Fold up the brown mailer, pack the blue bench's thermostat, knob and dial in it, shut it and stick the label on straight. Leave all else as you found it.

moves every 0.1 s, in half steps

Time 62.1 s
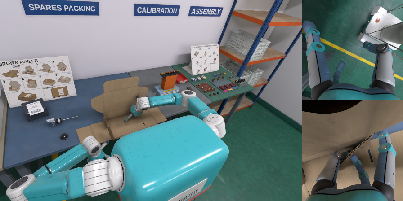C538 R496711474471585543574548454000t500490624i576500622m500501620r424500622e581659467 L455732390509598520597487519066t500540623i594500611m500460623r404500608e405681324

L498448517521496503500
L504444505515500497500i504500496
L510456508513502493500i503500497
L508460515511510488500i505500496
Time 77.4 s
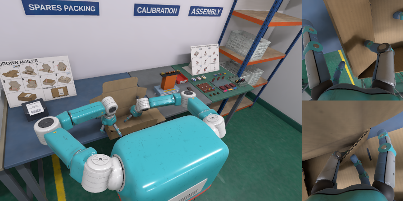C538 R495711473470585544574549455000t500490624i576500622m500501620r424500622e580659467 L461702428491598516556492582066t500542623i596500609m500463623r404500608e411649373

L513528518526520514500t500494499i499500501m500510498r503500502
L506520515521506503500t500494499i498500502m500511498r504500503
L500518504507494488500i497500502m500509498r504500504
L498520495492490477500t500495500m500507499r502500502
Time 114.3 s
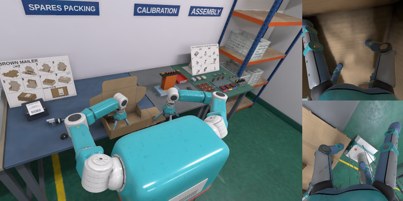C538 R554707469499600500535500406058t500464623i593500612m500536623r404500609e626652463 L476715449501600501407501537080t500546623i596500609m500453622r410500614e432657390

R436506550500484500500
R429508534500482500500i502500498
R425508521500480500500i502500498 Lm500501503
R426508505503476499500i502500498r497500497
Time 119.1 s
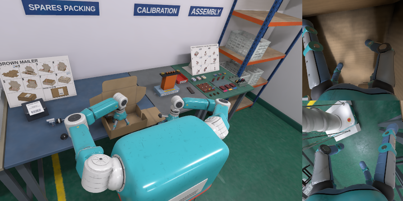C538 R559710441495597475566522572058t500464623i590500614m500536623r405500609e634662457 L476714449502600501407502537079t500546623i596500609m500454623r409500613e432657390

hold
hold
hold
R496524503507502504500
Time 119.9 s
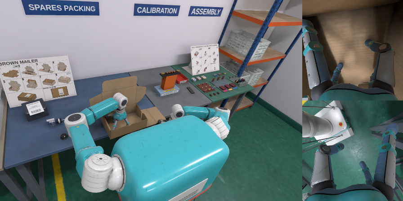C538 R557727443485598491566517573058t500464623i590500614m500536623r405500609e637674450 L476714449502600501407501538079t500546623i596500609m500454623r409500613e432657390

R444540545532506520500
R461490534523506517500
R487450511512504516500
R493444501506502515500 Lt500501500
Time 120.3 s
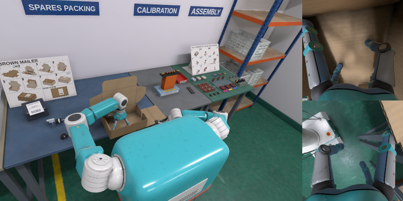C538 R549727449472596509567513573058t500464623i589500614m500536623r405500609e636677449 L476714449501600501407501537079t500546623i596500609m500453623r409500613e432657390

R487456500500498513500i506500495
R483462502496490516500i507500494 Lm500499502
R483464507492482519500i508500493
R485466510487474520500i508500493e522478498
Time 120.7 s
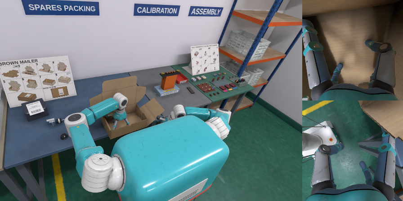C538 R546718448461592504560523577058t500464623i589500614m500536623r405500609e639673449 L476714449502600501407501537079t500546623i596500609m500454622r409500613e432657390

R489470512483468523500i509500492
R492476511484470521500i509500492
R492480510487476520500i509500491 Lm500499503
R492484507486478517500i508500492
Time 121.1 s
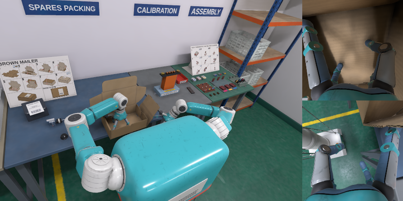C538 R544712450448584483538540584058t500464623i594500611m500536623r405500609e643669449 L476714449502600501407501537079t500546623i596500609m500454623r409500613e432657390

R492486507487478516500i507500492 Lt500500501
R485484510488480518500i508500492 Lt500500501
R481484515488482518500i508500491
R479482518488482518500i508500491
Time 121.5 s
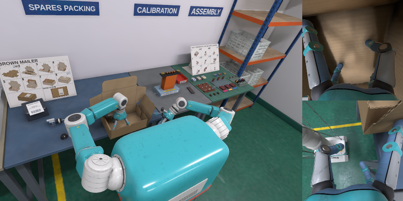C538 R541709451441574467519552583058t500464623i598500607m500536623r404500609e641671449 L476714449502600501407502537079t500547623i596500609m500454623r409500613e432657390

R474482522487482520500i507500491 Lt500500501
R457486545487484520500i505500493
R440488572488490518500
R435492581489498512500i503500495r499500499 Lm500498502
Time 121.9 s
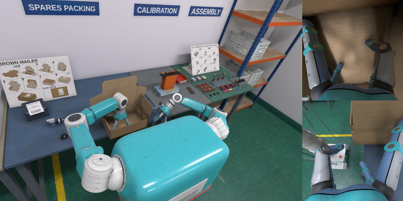C538 R532705461435561454502562579058t500464623i601500604m500536623r404500609e630677453 L476714449502600501407502537079t500547623i596500609m500454623r409500613e432657390

R444494574490506506500i502500496
R464492542489516499500i502500497
R485490508487524495500i502500497
R493490492486526497500i502500496
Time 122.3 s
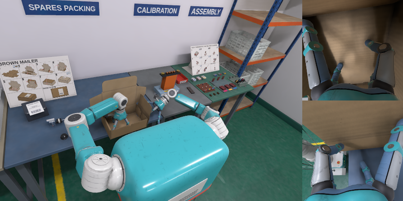C538 R523703470430556456509569572058t500464623i600500605m500536623r405500610e622678456 L476714449502600501407502537079t500546623i596500609m500454623r409500613e432657390

R495490493486526497500i502500496 Lm500498501
R498488495486528497500i501500498
R503488495486532497500i499500501
R507488495487532500500t500498500i498500502
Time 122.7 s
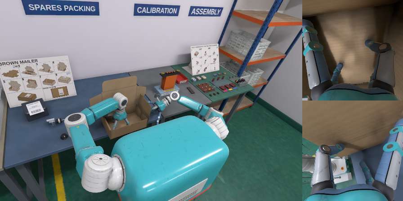C538 R523701468422553467525575561057t500466623i599500606m500536623r405500610e628678453 L476714449502600501407501537079t500546623i596500609m500453623r409500613e432657390

R507488495487532500500
R506488494486532501500
R504488493486532504500t500497501
R504488493486532504500i501500499
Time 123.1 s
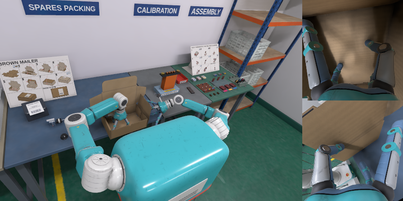C538 R525698467415549482537581545057t500465623i596500609m500536623r405500610e636676450 L476714449501600501407501537079t500546623i596500609m500453623r409500613e432657390

R500488491484530505500
R480490482480522503500
R458492473479512497500t500498500 Lt500501500m500499502
R451494473486504497500
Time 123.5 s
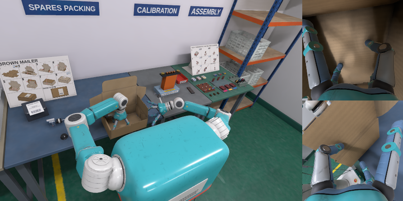C538 R521696463412547490543586527058t500465623i596500609m500536623r405500610e637675450 L476714449501600501407501537079t500546623i596500609m500453623r409500613e432657390

R458496477
R474500486498500499500
hold
R497502501
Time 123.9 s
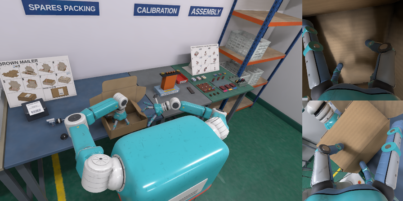C538 R515695460412546489543587524059t500463623i596500609m500536623r405500610e632677452 L476714449502600501407501537079t500547623i596500609m500454623r409500613e432657390

Lm500498503
R497502501502500496500
R491504500513506484500
R482504499527514471500 Lt500500501
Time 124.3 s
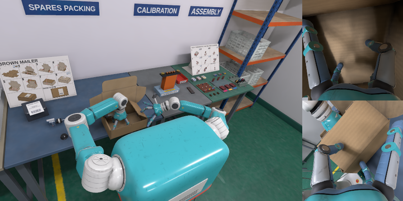C538 R514695459415553495550582529060t500463623i596500609m500536623r405500610e631676453 L476714449502600501407502537079t500547623i596500609m500454623r409500613e432658390

R478504502533514465500
R479506505532512463500t500500501
R480510507532510463500
R481512506530506462500t500502500 Lt500500501
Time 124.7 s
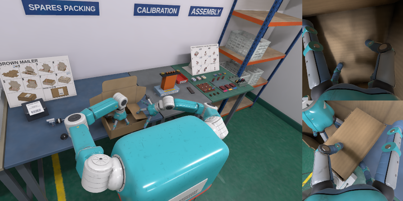C538 R510697460432572517571557541061t500462624i596500609m500536623r405500610e618674460 L476714449502600501407502537079t500546623i596500609m500454623r409500613e432657390

R485512503526504460500
R488512500525502459500
R490514497524500461500t500502500 Lm500497502
R490516497522500460500t500501500
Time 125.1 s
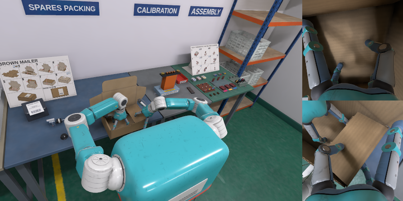C538 R509700460456584533584525548058t500465623i596500609m500536623r405500610e601669465 L476714449502600501407502537079t500546623i596500609m500454624r409500613e432657390

R492516498522500460500 Lm500498501
R494514499520502463500i501500499m500495500
R496510507506514481500t500506499m500491498r499500499
R499506515491526500500t500507499i499500501m500490498r501500500 Lm500498501
